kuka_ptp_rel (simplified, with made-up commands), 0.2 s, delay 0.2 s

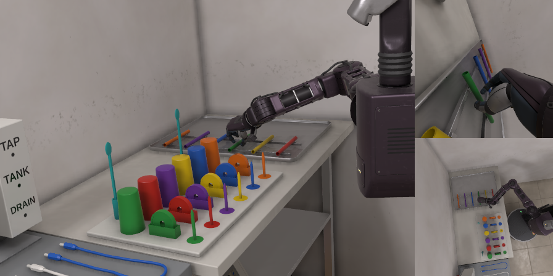R joints 76 91 -92 108 24 -62 56, 440 -539 25, 3 -54 -84, 91 -33 24, 8, tips 12 25 105, 13 55 105, 6 37 62, -8 34 56, -18 33 50. Torso joints 523. Base. Camera 245 1124 555, 17 -94 -29, -99 -15 -9

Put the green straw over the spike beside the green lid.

GRIP(0.5)
SET_thumb({thumb_x 0.0, thumb_y 2.4, thumb_z 0.0})
SET_index({index_x 0.0, index_y -2.9, index_z 0.1})
